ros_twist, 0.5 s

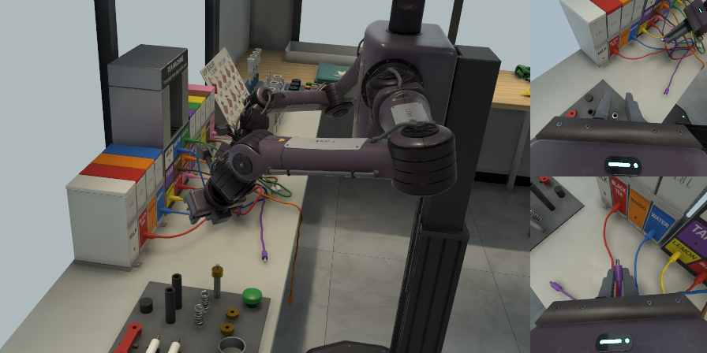R 484 -60 897, 38 43 -82, 75 -66 0, 14. L 442 301 1015, 43 -52 -74, -76 -64 1, 24. Base. Camera 181 1315 1620, 11 -89 -44, -99 -15 5

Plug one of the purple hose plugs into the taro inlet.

right_twist: {linear: {x: 0.052, y: -0.067, z: 0.023}, angular: {x: 0.00, y: 0.00, z: -0.69}}
right_gripper: {position: 0.000}
left_twist: {linear: {x: 0.000, y: 0.000, z: 0.000}, angular: {x: 0.00, y: 0.00, z: 0.00}}
left_gripper: {position: 0.024}
cmd_vel: {linear: {x: 0.000, y: 0.000}, angular: {z: 0.000}}
